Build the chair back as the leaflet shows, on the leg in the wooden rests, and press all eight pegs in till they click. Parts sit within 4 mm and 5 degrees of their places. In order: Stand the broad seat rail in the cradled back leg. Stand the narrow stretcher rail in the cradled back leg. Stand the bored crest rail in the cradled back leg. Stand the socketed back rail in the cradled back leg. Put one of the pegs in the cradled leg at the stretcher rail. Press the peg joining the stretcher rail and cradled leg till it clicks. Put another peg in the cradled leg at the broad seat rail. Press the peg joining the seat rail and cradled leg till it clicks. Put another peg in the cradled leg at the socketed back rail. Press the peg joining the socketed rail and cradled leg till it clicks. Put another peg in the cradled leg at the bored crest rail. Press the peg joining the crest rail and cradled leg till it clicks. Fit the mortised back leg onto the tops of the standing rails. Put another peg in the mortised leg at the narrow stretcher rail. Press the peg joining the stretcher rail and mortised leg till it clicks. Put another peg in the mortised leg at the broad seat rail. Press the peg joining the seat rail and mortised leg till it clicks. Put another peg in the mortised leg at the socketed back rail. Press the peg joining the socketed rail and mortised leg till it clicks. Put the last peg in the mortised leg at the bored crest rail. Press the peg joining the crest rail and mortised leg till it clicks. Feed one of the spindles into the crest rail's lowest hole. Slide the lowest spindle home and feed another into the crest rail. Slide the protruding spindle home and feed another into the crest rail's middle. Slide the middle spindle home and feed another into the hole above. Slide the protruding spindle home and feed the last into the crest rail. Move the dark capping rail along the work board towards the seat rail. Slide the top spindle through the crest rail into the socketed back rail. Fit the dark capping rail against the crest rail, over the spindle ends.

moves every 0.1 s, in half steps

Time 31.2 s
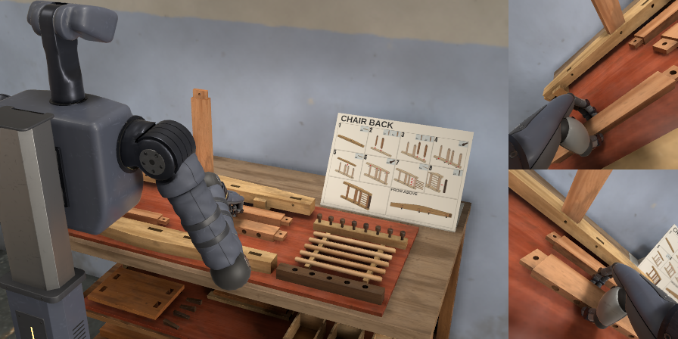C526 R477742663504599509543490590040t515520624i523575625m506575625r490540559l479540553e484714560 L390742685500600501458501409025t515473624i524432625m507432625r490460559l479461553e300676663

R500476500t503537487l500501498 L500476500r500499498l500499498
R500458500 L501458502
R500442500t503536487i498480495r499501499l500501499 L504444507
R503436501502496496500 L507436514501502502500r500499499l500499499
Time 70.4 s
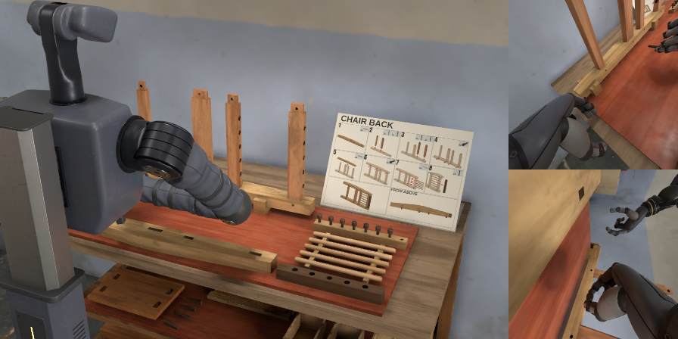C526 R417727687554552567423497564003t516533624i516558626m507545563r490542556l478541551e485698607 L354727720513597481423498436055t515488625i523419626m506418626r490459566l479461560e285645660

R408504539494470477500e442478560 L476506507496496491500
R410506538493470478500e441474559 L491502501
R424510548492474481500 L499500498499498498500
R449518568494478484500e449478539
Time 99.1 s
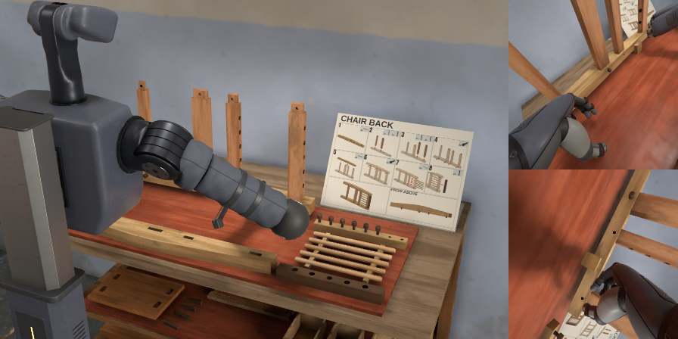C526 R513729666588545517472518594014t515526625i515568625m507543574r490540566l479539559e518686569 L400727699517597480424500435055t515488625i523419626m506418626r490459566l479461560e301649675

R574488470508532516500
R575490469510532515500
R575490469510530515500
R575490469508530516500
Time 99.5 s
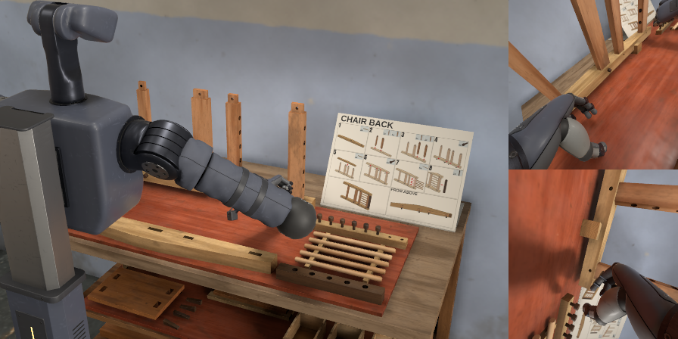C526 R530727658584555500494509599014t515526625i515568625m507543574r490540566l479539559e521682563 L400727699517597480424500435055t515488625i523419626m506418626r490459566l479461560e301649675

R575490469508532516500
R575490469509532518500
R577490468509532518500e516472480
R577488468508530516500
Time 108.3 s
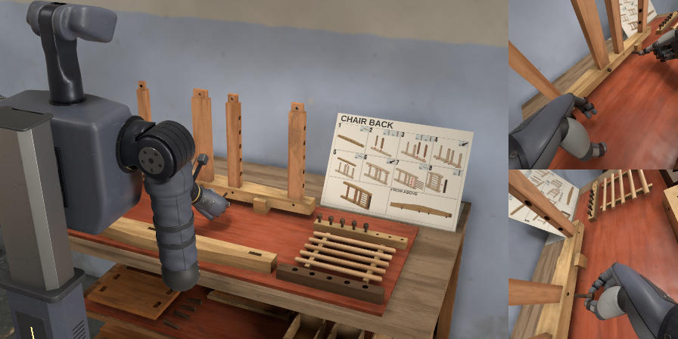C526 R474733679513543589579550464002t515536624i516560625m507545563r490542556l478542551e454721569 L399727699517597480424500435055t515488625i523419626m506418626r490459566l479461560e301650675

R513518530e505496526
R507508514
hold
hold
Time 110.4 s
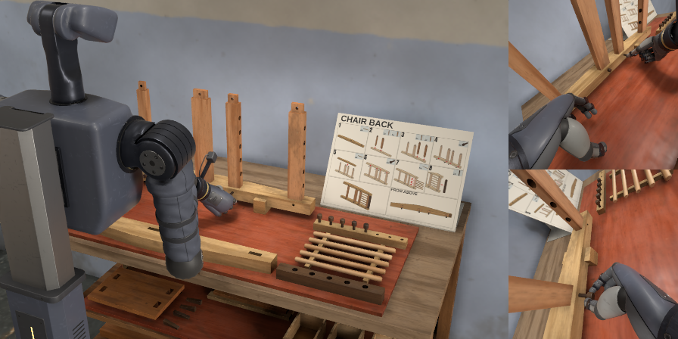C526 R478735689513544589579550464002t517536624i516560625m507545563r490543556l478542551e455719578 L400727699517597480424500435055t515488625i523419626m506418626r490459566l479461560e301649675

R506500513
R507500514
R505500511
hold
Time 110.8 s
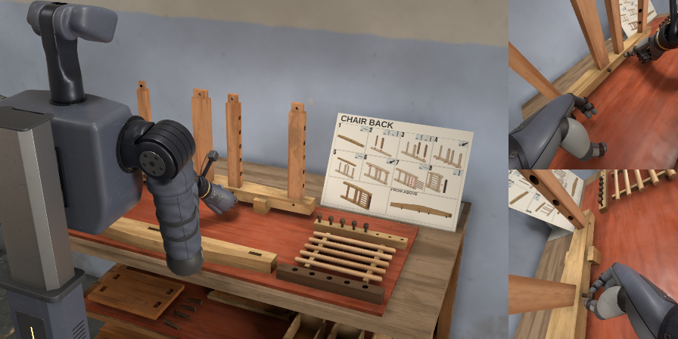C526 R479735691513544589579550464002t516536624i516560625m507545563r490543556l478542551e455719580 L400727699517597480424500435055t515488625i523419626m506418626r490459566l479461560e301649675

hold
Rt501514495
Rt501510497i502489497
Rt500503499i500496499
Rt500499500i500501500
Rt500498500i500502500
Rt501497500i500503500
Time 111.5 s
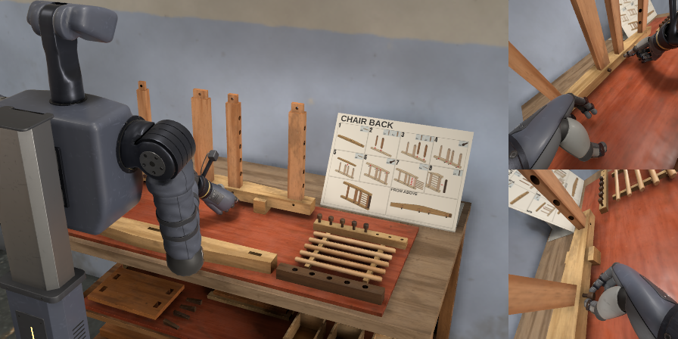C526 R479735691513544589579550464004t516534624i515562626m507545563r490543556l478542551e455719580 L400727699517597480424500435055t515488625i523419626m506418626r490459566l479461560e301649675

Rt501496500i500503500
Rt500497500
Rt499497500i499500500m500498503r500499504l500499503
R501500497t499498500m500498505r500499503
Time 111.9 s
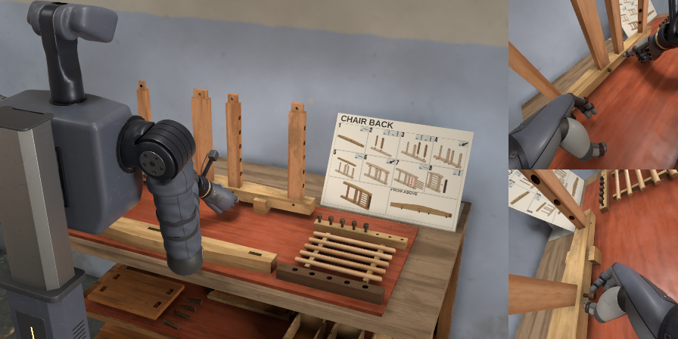C526 R479735692513543589579550464009t516531624i515565626m507545564r490543556l478541551e455719581 L400727699517597480424500435055t515488625i523419626m506418626r490459566l479461560e301649675

R497500488t499498500i500499500m500499507r500498507l501498506
R493500476t499504500i501495500m499500509r500498508l501498507e503504479
R492498474t499505500i501494500e504504478
R493500478i501494500
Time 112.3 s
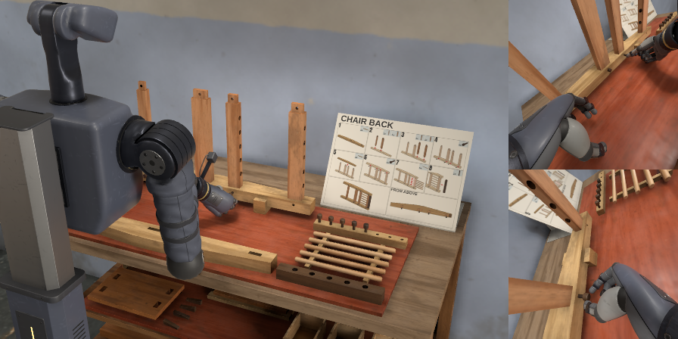C526 R478735688513544589579550464005t515532624i516561626m506543573r490540565l479539559e456719577 L400727699517597480424500435055t515488625i523419626m506418626r490459566l479461560e301649675

R495500489t500505500i501494500
Rt500504500i500494500
Rt500504500i500494500
Rt500504500i500494499
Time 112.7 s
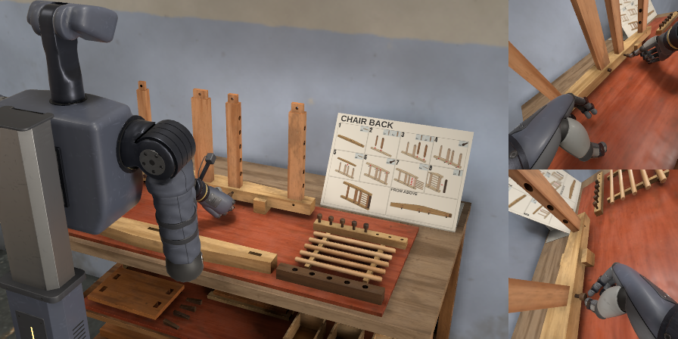C526 R477735686513543589579550464000t515537624i516555626m506543574r490540566l479539560e455720575 L400727699517597480424500435055t515488625i523419626m506418626r490459566l479461560e301649675

Rt500504500
R502500503t500505500
R504502507t500503499i501496499
R507502510t500505498i501494498m500500498r500501498l500501498
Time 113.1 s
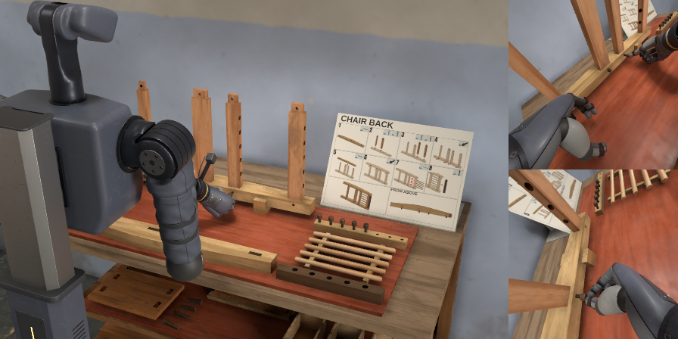C526 R478735687513543589579550464000t515540625i516552626m506543574r490540566l479539560e456719576 L400727699517597480424500435055t515488625i523419626m506418626r490459566l479461560e301649675

R505500511m500500497r500500497l500500497
R505498511t501507498i501493498
R507498514t502511496i502489496m500500497r500500497l500500497
R507498517t502512496i502488495m500500497r500500497l501501497
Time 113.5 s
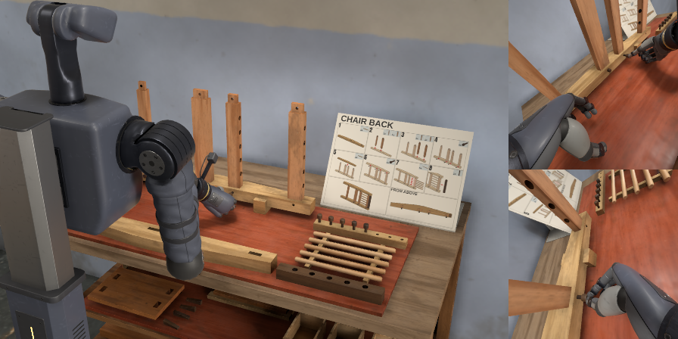C526 R479736688513544589579550464000t514540624i517551625m506543571r490540563l479539557e456719577 L400727699517597480424500435055t515488625i523419626m506418626r490459566l479461560e301649675

R508498519m500500497
R509500521i502488495m500500497r500500497l501501498
R508500519m501500497l500500498
R508498519m501500497r500500497l500500498
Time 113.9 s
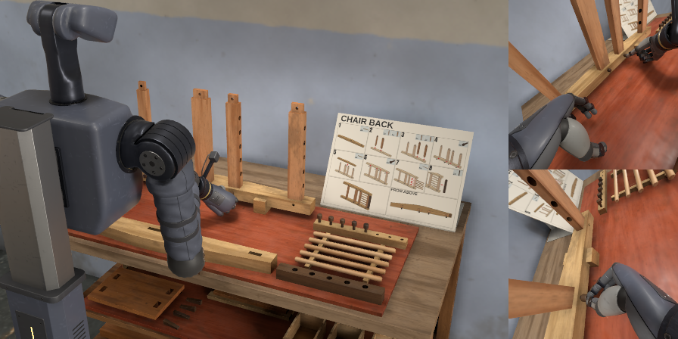C526 R480736690513544589579550464000t514540624i517550625m506543567r491540560l479540554e456719579 L400727699517597480424500435055t515488625i523419626m506418626r490459566l479461560e301649675

R508498519m500500497r500501498l500500498
Rm500500497r499501498l500501498
Rm500501498
Rr499501499
Rm500501499l500501499
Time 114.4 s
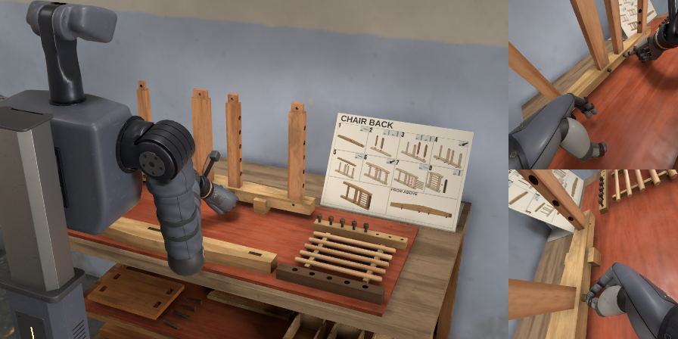C526 R480736691513544589579550464000t514540624i517550625m507545563r490542557l478542551e456718580 L399727699517597480424500435055t515488625i523419626m506418626r490459566l479461560e301649675

Rm500501499r500501499
Rr500501499 Lt500502500i500496500m500499500r500501501
Rr500502499 Lt500510501i499488501m500492501r500502512l501502505
Lt500518500i498484501m499484501r498491538l500499525
Lt500521498i498480498m498479500r496459554l497476546
Lm498483499r496436542l492441540
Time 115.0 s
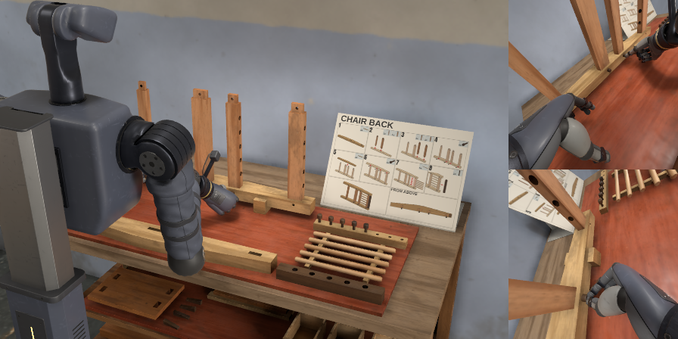C526 R480736691513544589579550464000t514540624i517550625m507545563r490543556l478542550e456718580 L399727699517597480424500435087t515504625i522401626m505404627r488452604l479461586e301649675

Lr497443518l492436518
Rt502511496 Lr502472502l495458497
Ri502489496 Lr502488498l500484493
Rt502510496 Lt500499500i500501500r501497499l500496498
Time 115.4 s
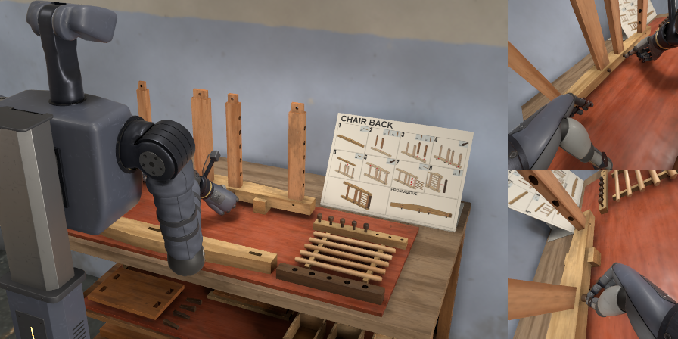C526 R480736691513544589579550464000t514540624i517550625m507545563r490543556l478542550e456718580 L399727699517597480424500435096t515511623i521396625m504394626r487397623l472401605e301649675

R498498501 L505502489501498502500t500493502i500505501m500504500r500502499l500500501
R491500482t502511496e499504481 L514500471501494502500t500493501i500504500
R495498460496498498500t502508497i502491496m500500501r500499501l500500501e507508464 L524496446502490503500m500504500r500504500l500502501
R510494443488492496500t501498499i500503499m500499505r500498504l501499503e521508455 L532492426503486505500m500504500r500503500l500499500
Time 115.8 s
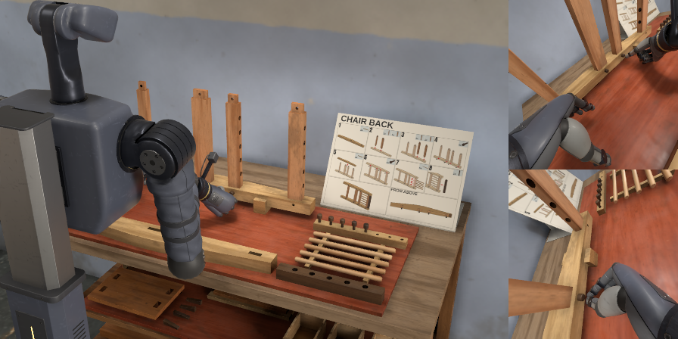C526 R479736687513545588579549464000t514541624i517550625m507545563r490543556l478542551e457719576 L402727693516597482426499432088t515505624i521405627m504398626r487399622l472401605e301652674

R531492448481486493500t501489501i498515501m500497508r500498508l501498507e538502463 L538490412504482507500i500496498m500504500l500499500
R549490465476482489500t500486501i497517501m500498508r500498508l501498505e561494479 L542490407504480507500i500493498m500499500
R560490475473480489500i498513501l500499503e575488491 L545492408504480507500t500495501i500495499m500499500l500501500
R563490475472478490500t500494500r500499503l500500502e575484493 L543492409504482507500t500501500i500498498m500501499
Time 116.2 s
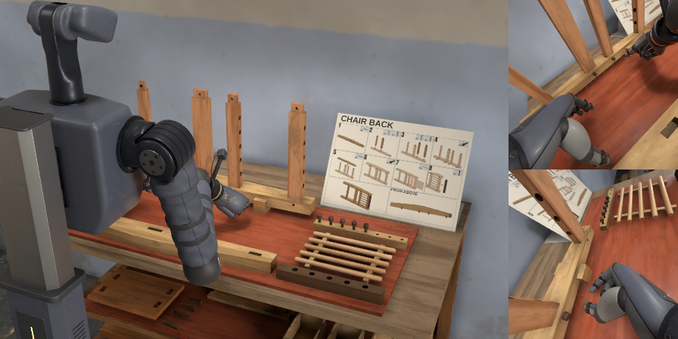C526 R488734678505559581587538467011t515528625i515566626m507543571r490540564l479540557e469719571 L411725673514598487437499422088t515504624i521402627m504399626r487401622l472401605e311661678

R561488476472478490500m500500502l500500502e568482493 L541492406504482507500t500501500m500502500
R560486475472480490500r500500501e563480497 L540490404506480506500m500502500l500501501
R560488475472480490500m499501502l500500502e560478496 L541492406504480507500
R561490476472480490500e559476495 L542496407504482509500i500499500
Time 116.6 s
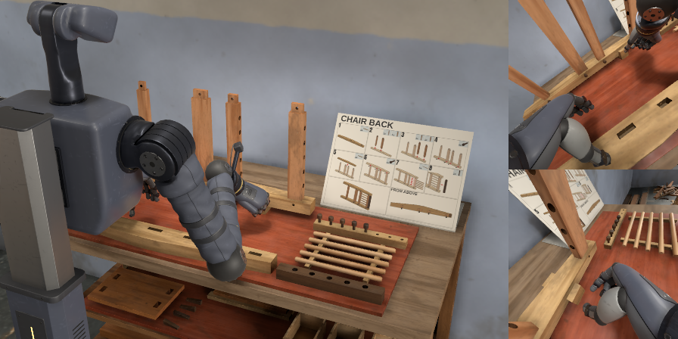C526 R501732671499575567594524475013t515527624i515567626m507543573r490540566l479539559e483714569 L420722652512599493449500414087t515504624i521402625m504402625r487401622l472402605e335675681

R561490476473480489500e559472495 L537514422506484508500l500499500
R561488476473480489500 L529542450503488505500
R558488476471480488500 L518550476502494503500
R557488477471478488500 L508542497
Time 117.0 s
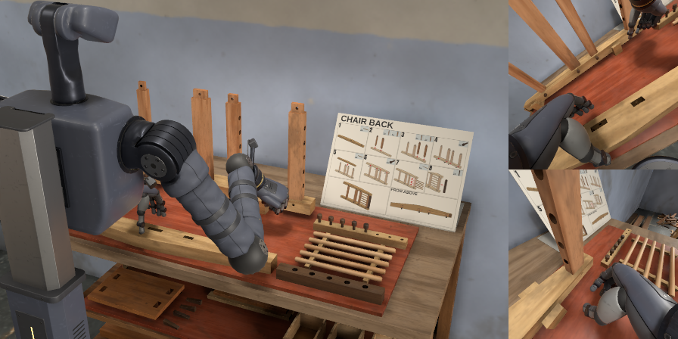C526 R514730665496587549598512486014t515527624i515567626m506543574r490540566l478540560e495708568 L426729640508600497458500409088t515504624i521402625m504402625r487401622l472402606e353686675

R558488478472478490500 L503526505
R559490477473480489500 L501512502
R558490476473480489500
R558490476472480490500e544462495
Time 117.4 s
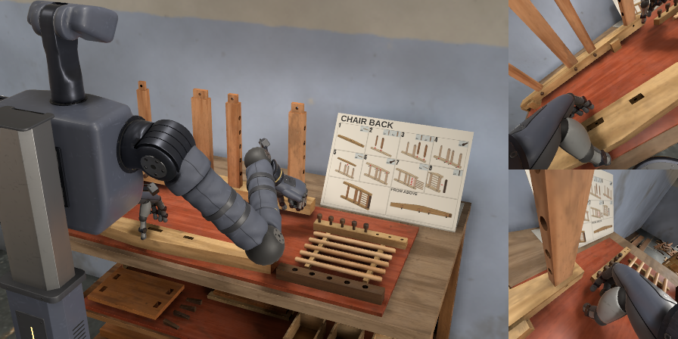C526 R527728659497596529600503500014t515527624i515567626m506543574r490540566l478540560e505701566 L427733641508600497458500409088t515504624i521402625m504402625r487401622l472402606e353688674

R557490477472480490500e543460496
R557490477473480489500
R557492477473480489500
R557492477473480489500
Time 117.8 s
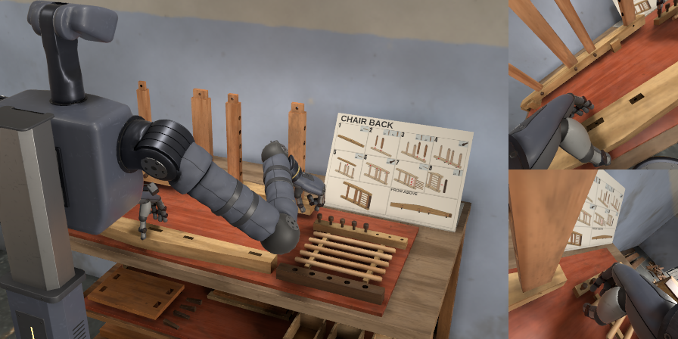C526 R540726653502600508599496516014t515527624i515567626m506543574r490540566l478540560e513693565 L427733641508600497458500409088t515504624i521402625m504402625r487401622l472402606e353687675

R557490477473480489500
R558490476472480490500
R557492477472480490500
R557492477473478489500
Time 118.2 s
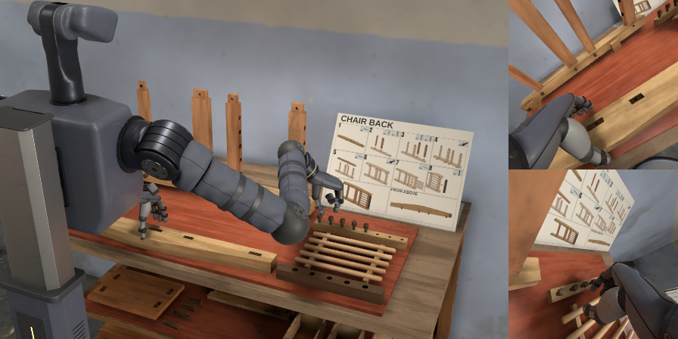C526 R553725647510599487595494532014t515527624i515567626m506543574r490540566l478540560e518686565 L427733641508600497458500409088t515504624i521402625m504402625r487401622l472402606e353687675

R557492477473478489500
R557492477473480489500
R557494477472480487500
R557496477472480487500
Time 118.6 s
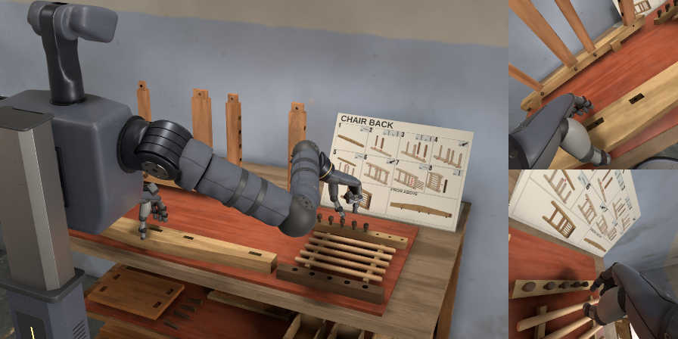C526 R566723641522593469588495548014t515527624i515567626m506543574r490540566l478540560e522681564 L427732641508600497458500409088t515504624i521402625m504402625r487401622l472402606e353687675

R552510492477482491500
R547534512484488494500
R533542524489492495500
R518534524
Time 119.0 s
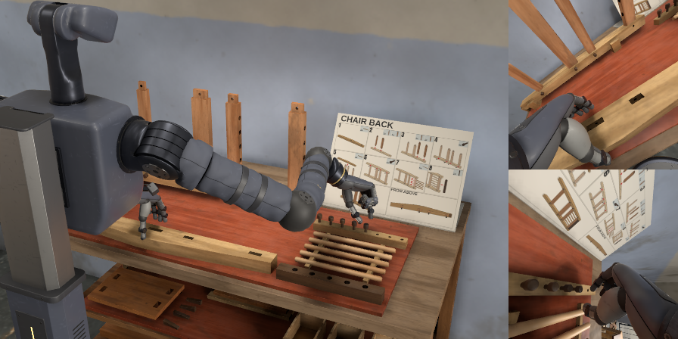C526 R577728642530586459582499557014t515527624i515567626m506543574r490540566l478540560e522681569 L427733641508600497458500409088t515504624i521402625m504402625r487401622l472402606e353687675

R507520517
R500510507
R500502500
hold
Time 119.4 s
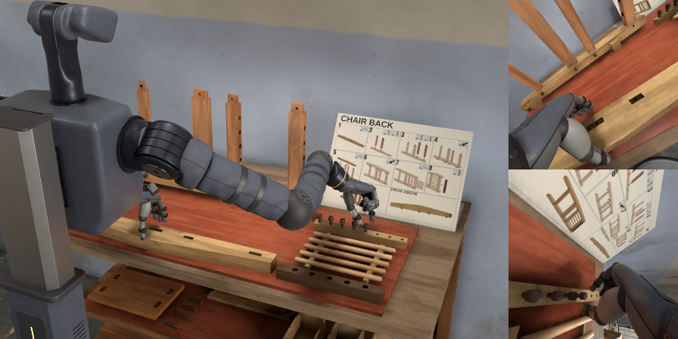C526 R578731644531586459582498558014t515527624i515567626m506543574r490540566l478540560e521682572 L427732641508600497458500409088t515504624i521402625m504402625r487401622l472402606e353687675

R500500500
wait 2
R498508501
R498518501e499500503
R498520501
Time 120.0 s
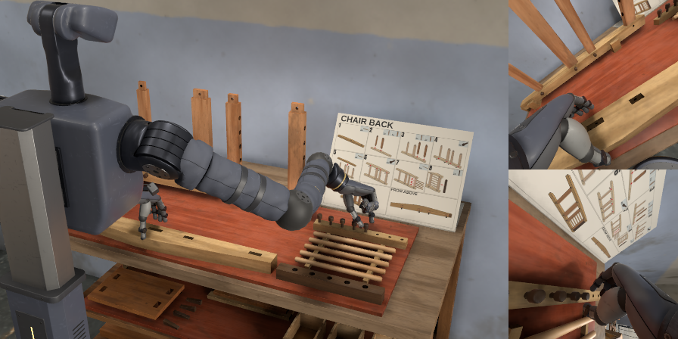C526 R578733644531586459582498558014t515527624i515567626m506543574r490540566l478540560e520682572 L427732641508600497458500409088t515504624i521402625m504402625r487401622l472402606e353687675

R500514500
hold
R498502501
Rt500504500i500494499
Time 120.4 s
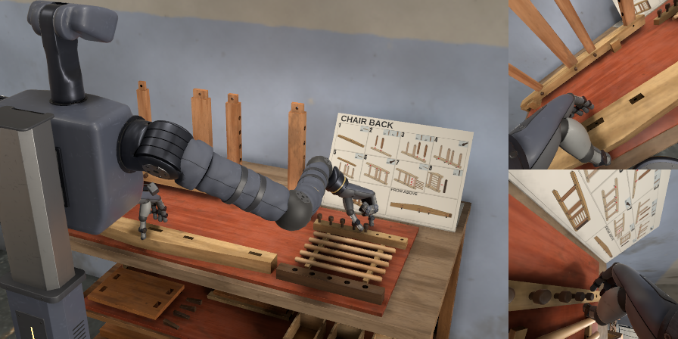C526 R578735644531586459582498558014t515527624i515567626m506543574r490540566l478540560e520682573 L427732641508600497458500409088t515504624i521402625m504402625r487401622l472402606e353687675

R500500500t500505500i500493499
hold
Rt500504500i501496500
Rt500504500i501496500
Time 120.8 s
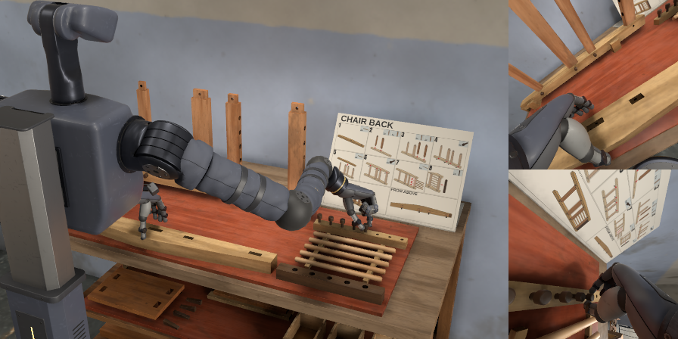C526 R578735644531586460582498558006t515531624i516560625m506544574r490540566l478540560e520682573 L427733641508600497458500409088t515504624i521402625m504402625r487401622l472402606e353687675

Rt500504500
Rt500501500i500499500
Rt500505498i500495498m500500499r500500499l501500499
Rt501509497i501491497m500500497r500500497l501500497
Rt501511496i501489496
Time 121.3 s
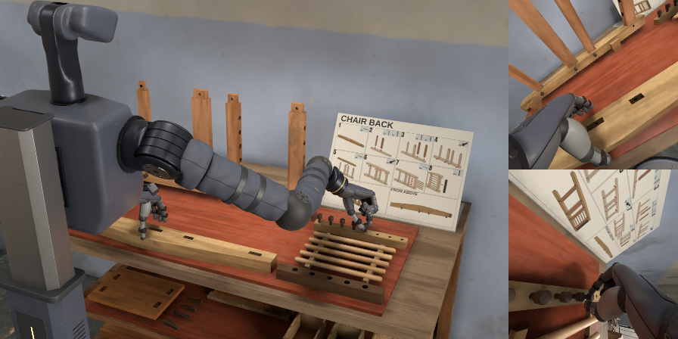C526 R578735644531586460582498558003t515533624i516559625m506544573r490540565l479540559e520682573 L427733641508600497458500409088t515504624i521402625m504402625r487401622l472402606e353687675

Rt501511497m500500497r500500497
Rm500500497r500500497l500500498
Rm500500497l500500498
Rm500500497r500500497l500500498
Rm500500497r500500497l501501498
L500502500
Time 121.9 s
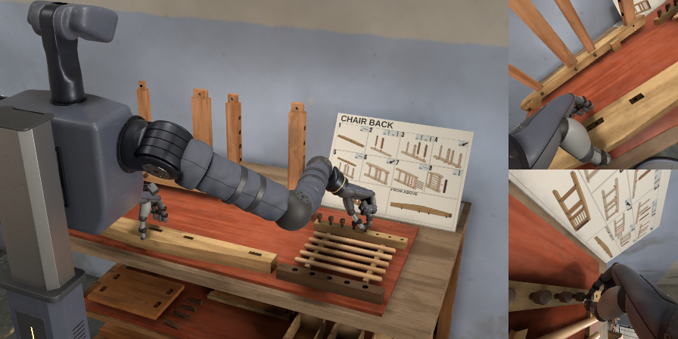C526 R578735644531586459582498558003t515534624i516559625m506544568r490540560l479540554e520682573 L427733641508600497458500409088t515504624i521402625m504402625r487401622l472402606e353687675

Rm500500497r500501497l500501498 L498512501e498498501
L498522501e497500499
Rm500500497l500500498 L498526501
L500526500
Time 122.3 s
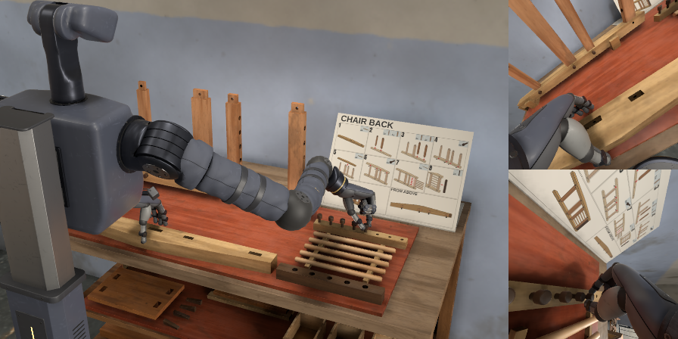C526 R578735644531586460582498558003t515534624i516559625m506544565r490541557l479541552e520682573 L426737641508600497458500409088t515504624i521402625m504402625r487401622l472402606e352688674

Rm500501498r499501499l500501499 L500522500
L500518500
L500512500
Rr500502499
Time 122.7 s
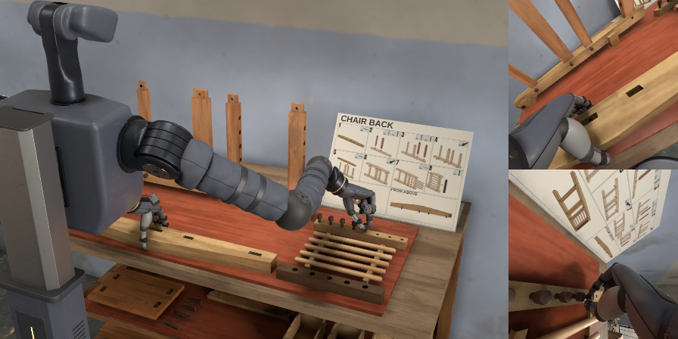C526 R578735644531586460582498558003t515534624i516559625m506545563r490541556l478542551e520682573 L427741641508600497457500409088t515504624i521402625m504402625r487401622l472402606e351689673

hold
Lt500495500i500505500m500504500r500504500l500504502
Lt500487500i500512500m500512500r500511500l500511503
Li500512500m500512500r500511500l500511503
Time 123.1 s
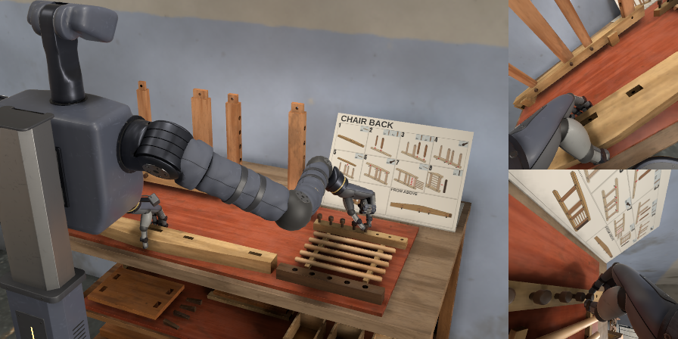C526 R578735644531586460582498558003t515534624i516559625m506545563r490543556l478542551e520682573 L427741641508600497458500409072t515497624i521410625m504409625r487408622l472410609e351689673

Lt500488500i500512500m500512500r500511500l500508501
Lt501493501i500503501m500500499r500504500l500501500
Lt502474498i500510500m500503499
Lt503457493i500518499m500507499r500504500
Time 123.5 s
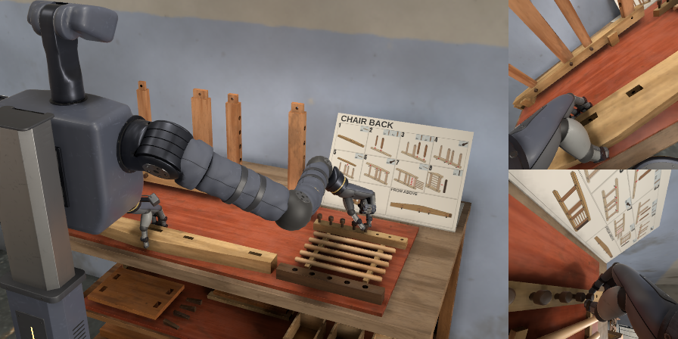C526 R578735644531586459582498558003t515534624i516559625m506545563r490543556l478542551e520682573 L427741641508600496457500410068t515495625i521412626m504411625r487412622l472412609e351689673

L499500498500498500500t503453490i500522498m500511499r500505500
Lt503454489i499525497m500513499l500506501
Lm500514498
hold
hold
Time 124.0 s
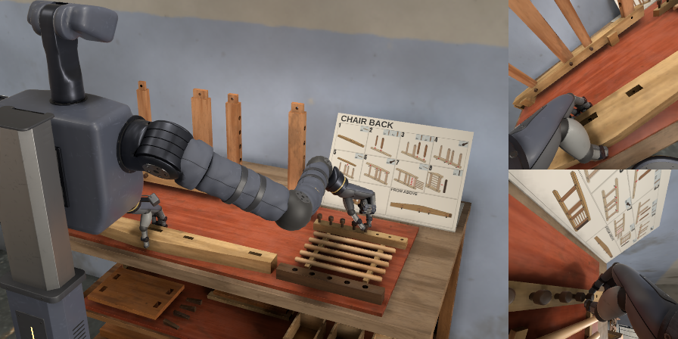C526 R578735644531586459582498558003t515534624i516559625m506545563r490543556l478542551e520682573 L427741641508600496457500410067t515494625i521412626m504412625r487412622l472412609e351689673

hold
R500480500
R499460498
R497450495
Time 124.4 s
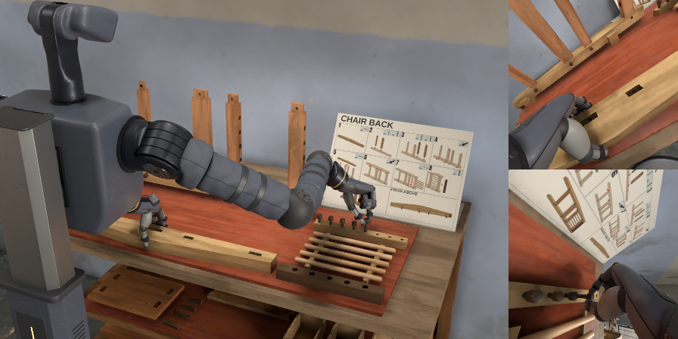C526 R577730644531586460582498558003t515534624i516559625m506545563r490543556l478542551e521681572 L427741641508600496457500410067t515494625i521412625m504412625r487412622l472413609e351689673

R493448486
R483452463
R471460442503502501500
R459470446514506500500 L500500500500498500500
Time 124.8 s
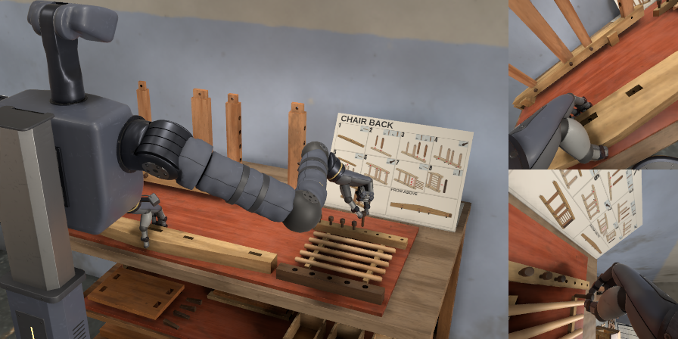C526 R573720635531587462582496557003t515534624i516559625m506545563r490543556l478542551e524677562 L427741641508600496457500410067t515494625i520412625m504412625r487412622l472413609e351689673

R451480463523508499500
R451494487529510500500
R456504505533512500500e496502469 Lm501512499l501505501
R459508510535512498500
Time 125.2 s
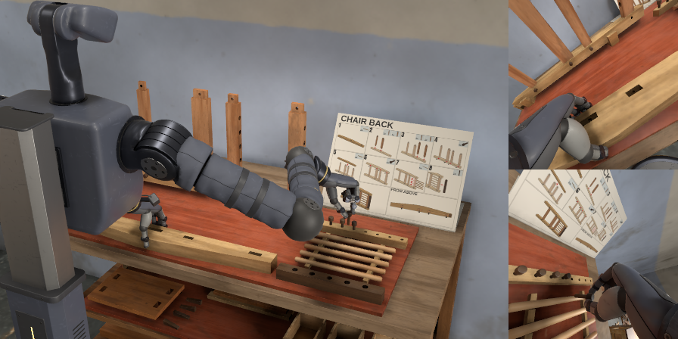C526 R562719634530593481586482548003t515534624i516559625m506545563r490543556l478542551e524676551 L427741641508600496457500410067t515494625i520413625m504412625r487412622l472413609e351689673

R459508510535512498500
R458506513535512498500
R458508513532512498500
R459508510532512498500
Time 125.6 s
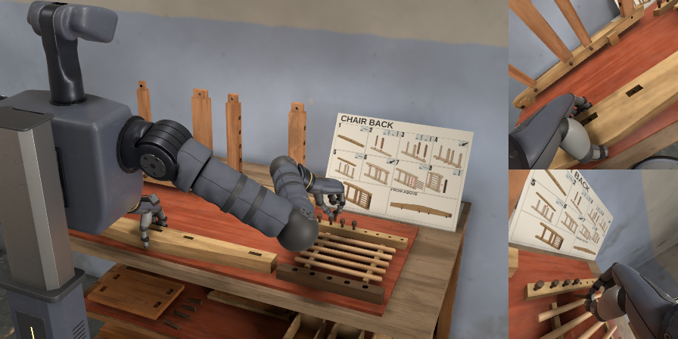C526 R553721638531595503589470534003t515534624i516559625m506545563r490543556l478542551e521680547 L427741641508600496457500410067t515494625i521413625m504412625r487412622l472413609e351689673

R459508510535512498500
R460508512535512498500
R458510513534512497500 Lt503455490i500524498
R458510513534512497500
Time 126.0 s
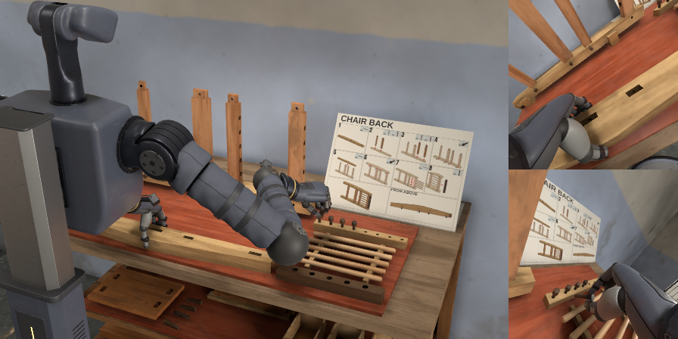C526 R544722641534591525591461516003t515534624i516559625m506545563r490543556l478542551e516687545 L427741641508600496457500410067t515494625i521413626m504412625r487412622l472413609e351689673

R457512512534510497500e471534496
R459510510534510497500e469534497
R460510512535512498500e464538500 L500500500
R458512513533512500500 Lt503454489i499524497r501506500
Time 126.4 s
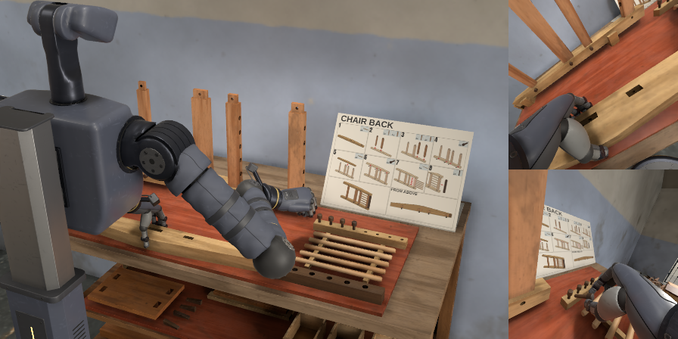C526 R536724645539581544591458497003t515534624i516559625m506545563r490543556l478542551e509695544 L427741641508600496457500410067t515494625i521413626m504412625r487412622l472413609e351689673

R458512513532512498500
R458512513534512497500
R458510513534510497500
R458512513535510498500
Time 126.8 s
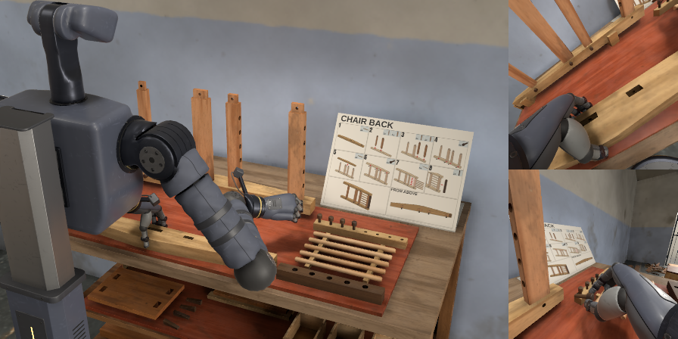C526 R527726648545566560589459479003t515534624i516559625m506545563r490543556l478542551e498704545 L427741641508600496457500410067t515494625i521413626m504412625r488412622l472413609e351689673

R458512513535512498500e454534514
R458514516534512497500e454532521 Lt502455490l500505501
R465518523534512497500e454530528
R485532539523508499500
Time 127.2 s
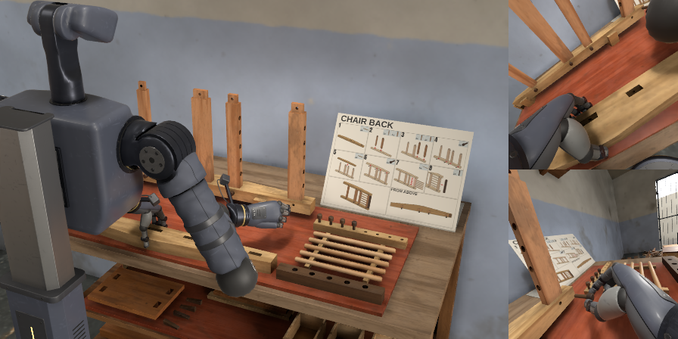C526 R519729653552549570585465462003t515534624i516559625m506545563r490543556l478542551e488712550 L427741641508600496457500410067t515494625i521413626m504412625r488412622l472413609e351689673

R505540552512504499500
R514532546
R513520530
R507508514
